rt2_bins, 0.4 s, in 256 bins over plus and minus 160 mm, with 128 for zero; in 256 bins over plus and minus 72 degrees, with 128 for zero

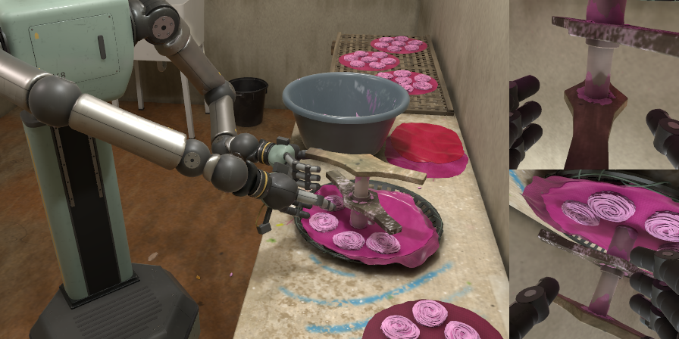R 675 307 133, 22 82 -53, -91 -4 -42, 59, tips 0 -39 145, 23 38 146, 0 38 146, -23 38 146. L 570 419 142, 92 38 3, -38 93 -1, 89, tips 0 54 145, 23 -53 147, 0 -52 147, -23 -53 147. Camera 1435 -361 798, -72 48 -49, 56 82 -2

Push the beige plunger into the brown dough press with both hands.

0 124 127 136 128 128 128 134 128 128 128 128 128 128 128 128 128 128 128 128 128 123 170 119 147 117 75 128 128 128 128 128 128 128 128 128 128 128 128
